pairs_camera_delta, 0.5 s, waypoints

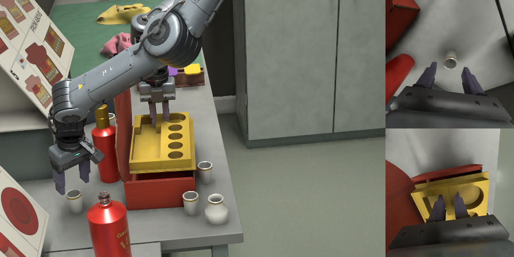R -90 -21 1786, 6 88 48, 100 -7 0, 23. L -300 134 1604, -8 79 60, -73 37 -58, 61. Base. Camera 954, -7 -88 -48

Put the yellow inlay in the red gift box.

R: position x=-9 y=+19 z=+11 rotation rx=-0.6 ry=+0.1 rz=-0.2 grip=-6 | L: position x=-2 y=+10 z=+8 rotation rx=+0.1 ry=+1.0 rz=+0.4 | base forward=+0 left=+1 turn_left=+0.0
